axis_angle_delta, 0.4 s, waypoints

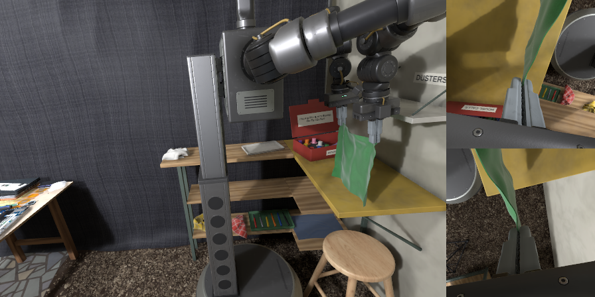R 401 -232 284, 12 -1 -99, 99 -3 12, 2. L 409 -23 284, 13 0 -99, -99 3 -13, 2. Base. Camera -72 -891 548, 0 93 -36, 100 -4 -8

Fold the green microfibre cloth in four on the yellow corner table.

right position: -3.4 0.4 -0.8; rotation: 0.02 0.98 0.18 2.5; gripper: 0.2
left position: -3.2 0.0 -0.5; rotation: -0.11 0.99 -0.01 2.4; gripper: 0.0
